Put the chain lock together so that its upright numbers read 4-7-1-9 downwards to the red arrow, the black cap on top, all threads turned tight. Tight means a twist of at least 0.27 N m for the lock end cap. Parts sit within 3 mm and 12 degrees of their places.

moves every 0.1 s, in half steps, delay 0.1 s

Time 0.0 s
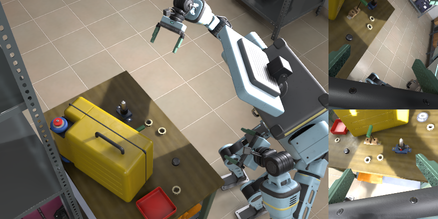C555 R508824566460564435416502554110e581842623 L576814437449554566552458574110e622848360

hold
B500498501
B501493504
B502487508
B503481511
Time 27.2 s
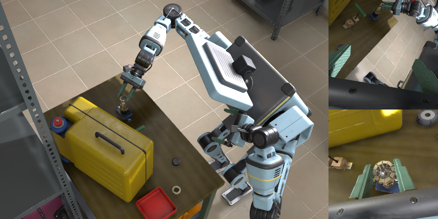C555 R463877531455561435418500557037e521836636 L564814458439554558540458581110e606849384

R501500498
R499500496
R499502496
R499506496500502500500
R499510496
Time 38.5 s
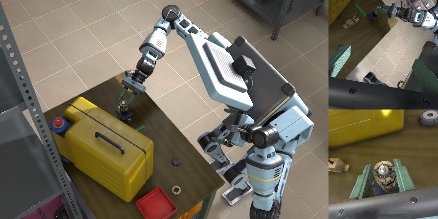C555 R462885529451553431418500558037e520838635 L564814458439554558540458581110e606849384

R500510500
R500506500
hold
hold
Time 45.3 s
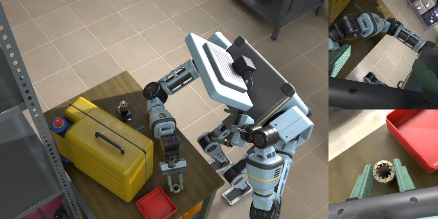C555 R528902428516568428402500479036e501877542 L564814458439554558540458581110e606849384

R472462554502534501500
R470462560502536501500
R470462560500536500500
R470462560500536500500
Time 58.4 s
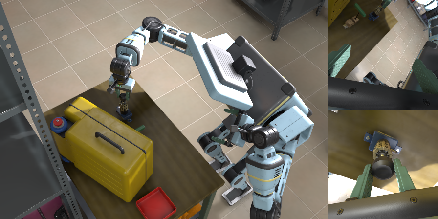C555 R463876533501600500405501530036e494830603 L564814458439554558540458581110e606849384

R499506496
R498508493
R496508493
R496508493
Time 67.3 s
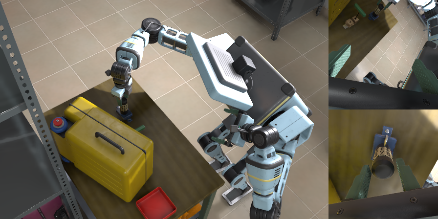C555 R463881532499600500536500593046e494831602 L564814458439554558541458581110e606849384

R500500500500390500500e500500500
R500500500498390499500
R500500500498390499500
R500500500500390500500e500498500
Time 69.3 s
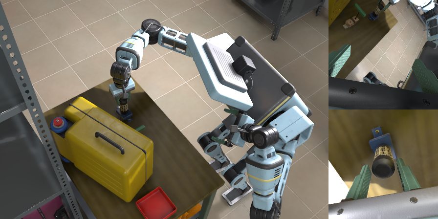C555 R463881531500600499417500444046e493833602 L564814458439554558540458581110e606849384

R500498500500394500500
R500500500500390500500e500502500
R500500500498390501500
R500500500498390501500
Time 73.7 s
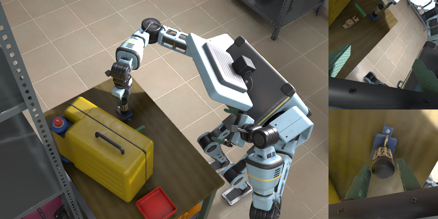C555 R463882531500600500536500593047e493831602 L564814458439554558540458581110e606849384

R500502500498390501500e501500502
R500500500498390499500
R500500500500392500500
R500502500499396502500
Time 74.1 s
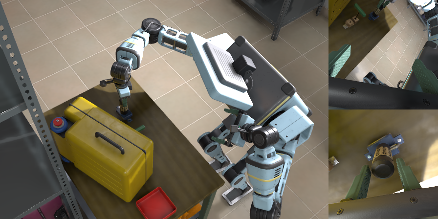C555 R463882531500600499455500589047e494831602 L564814458439554558540458581110e606849384

R500500500499420502500
R500498500500448500500e501494502
R501500498500462500500
R500500500500464500500
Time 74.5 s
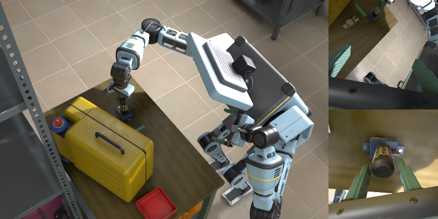C555 R463882531500600500416500554047e494832602 L564814458439554558540458581110e606849384

R500500500500464500500
R500500500498464499500
R500500500500464500500
R500500500500466500500
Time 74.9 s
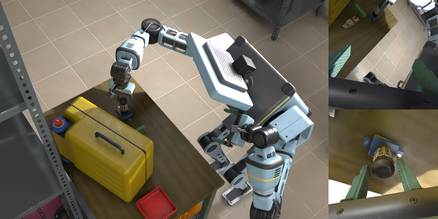C555 R463882531500600499404500528047e494832602 L564814458439554558540458581110e606849384

R500500500500464500500
R500500500500464500500
R500500500500466500500
R500500500498460499500
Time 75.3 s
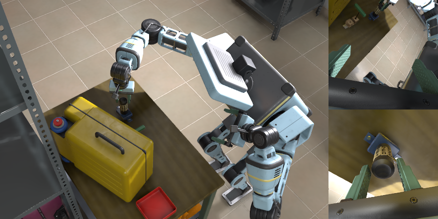C555 R463882531500600500400500501047e493832602 L564814458439554558540458581110e606849384

R500500500498432499500e501496502
R500500500499406502500
R500500500499394502500
R500500500500390500500
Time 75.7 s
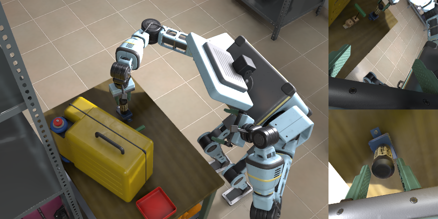C555 R463882531500600500415500447047e493832602 L564814458439554558540458581110e606849384

R500500500498390499500e500498500
R500500500498390499500
R500500500499392502500
R500500500499392502500
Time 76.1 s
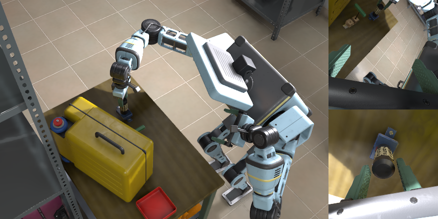C555 R463882531501600500483500401047e493832602 L564814458439554558540458581110e606849384

R500500500500392500500e501496502
R500500500500398500500
R500500500500436500500
R500500500500478500500
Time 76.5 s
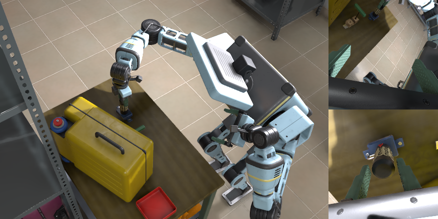C555 R463882531500600501556500417047e493832602 L564814458439554558540458581110e606849384

hold
R500500500
R500500500500508500487
R500500500500546500500
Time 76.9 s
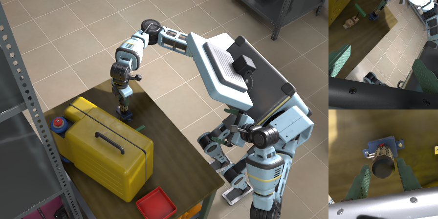C555 R463882531500600501558500419047e493833602 L564814458439554558540458581110e606849384

R500500500500588500500
R500502500501606498500e501496502
R500502500501610498500
R500502500502610499500
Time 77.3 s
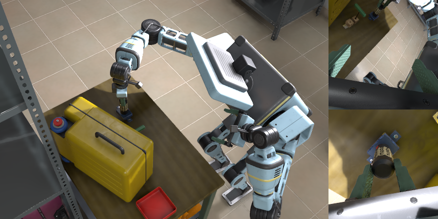C555 R463882531501600500498500400037e493832602 L564814458439554558540458581110e606849384

R500502500502610499500
R500502500502608499500e500496500
R500502500502610499500
R500502500502610499500
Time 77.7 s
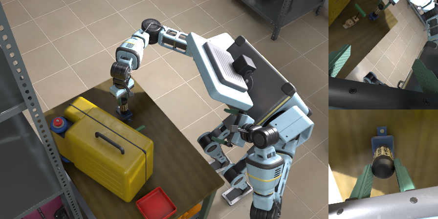C555 R463882531500600499424499434037e494832602 L564814458439554558540458581110e606849384

R500502500502604499500
R500502500501578498500
R500500500501552498500e500496500
R500500500501538496500
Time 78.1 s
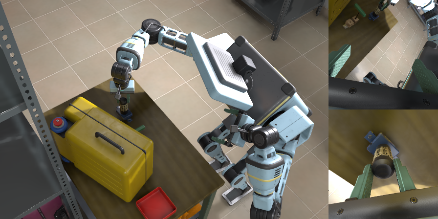C555 R463882531499600499400499496037e494833602 L564814458439554558540458581110e606849384

R500500500501536496500
R500500500501536498500
R500500500501536498500
R500500500501536498500
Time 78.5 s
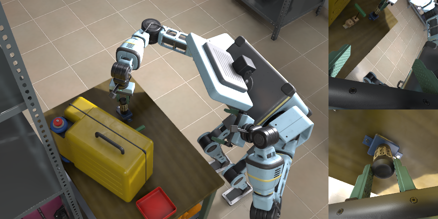C555 R463882531499600500403499524037e494832602 L564814458439554558540458581110e606849384

R500500500501536498500
R500500500501534498500
R500500500499534498500e501494502
R500500500499536498500
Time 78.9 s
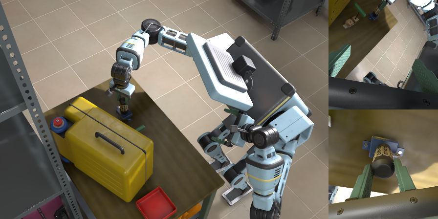C555 R463882531499600500413499550037e493832602 L564814458439554558540458581110e606849384

R500500500501542498500
R500500500501566498500
R498500499501588498500
R498500499500576500500
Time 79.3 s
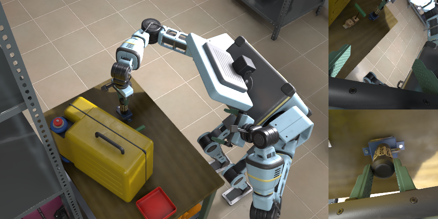C555 R463882531499600500442500581037e493832602 L564814458439554558540458581110e606849384

R498500499500552500500
R498500499500540500500e503494505
R498500499500536500500
R498500499500536500500
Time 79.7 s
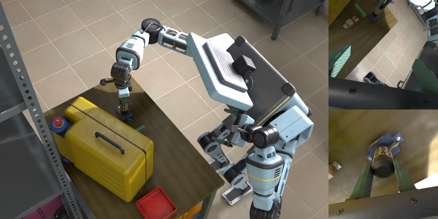C555 R463882531500600500479500598037e493832602 L564814458439554558541458581110e606849384

R498500499500540500500
R498500501500566500500
R498502501500594500500
R498502501500608500500e501494502
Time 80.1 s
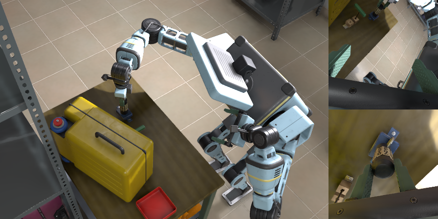C555 R463882531499600500522500598037e493831602 L564814458439554558540458581110e606849384

R498502501502610499500
R499502502502608499500
R499502502502594499510
R499500502502518499509
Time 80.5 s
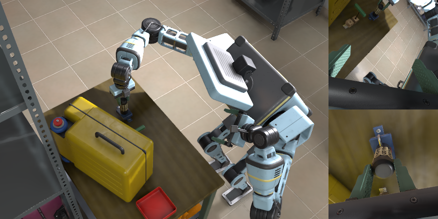C555 R463882531499600500586501551037e494831602 L564814458439554558540458581110e606849384

R500500500500434500500e500498500
R501500498500396500500
R500500500500390500500
R500500500498392499500e500500500
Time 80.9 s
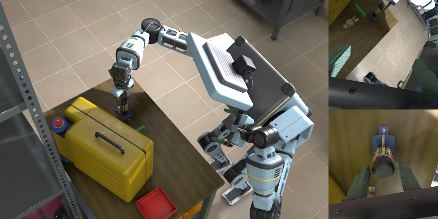C555 R463882531500600500555500584046e493831602 L564814458439554558540458581110e606849384

R500500500498390501500
R500500500499390502500
R500502500499390502500
R500500500500392500500e500498500
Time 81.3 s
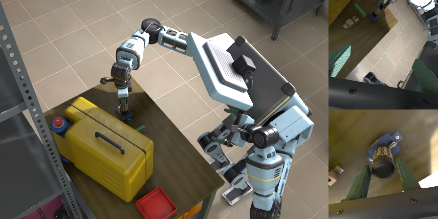C555 R463882531499600500475500597046e493832602 L564814458439554558540458581110e606849384

R500500500500396500500
R500498500498420499500
R500500500498448499500
R500500500500462500500
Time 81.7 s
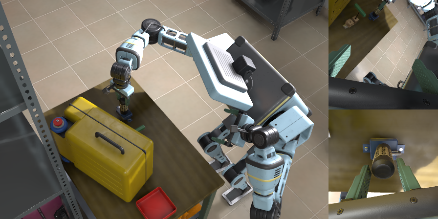C555 R463882531500600500422500563046e493832602 L564814458439554558540458581110e606849384

R500500500500464500500
R500500500499464502500
R500500500499464502500e501494502
R500500500500464500500
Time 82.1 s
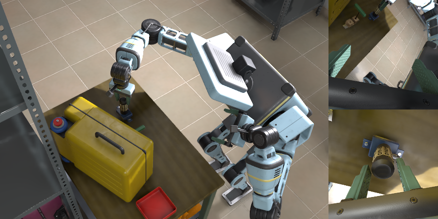C555 R463882531499600499406500535046e493833602 L564814458439554558540458581110e606849384

R500500500500464500500
R500502500500464500500
R500500500500466500500
R500500500500464500500
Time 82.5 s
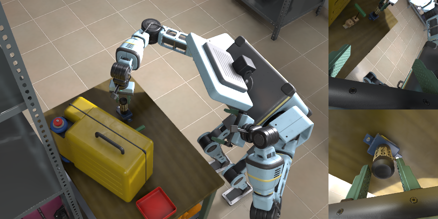C555 R463882531500600500401500511046e493832602 L564814458439554558540458581110e606849384

R500500500500460500500
R500500500498434499500
R500500500498406499500e501496502
R500500500500392500500
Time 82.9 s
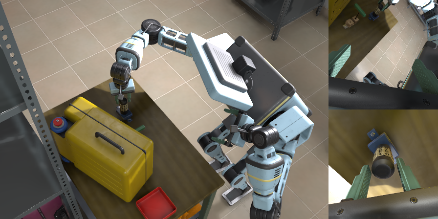C555 R463882531500600499406500465046e493833602 L564814458439554558540458581110e606849384

R500498500499392502500
R500500500498390501500
R500500500498392499500e500498500
R500502500500390500500
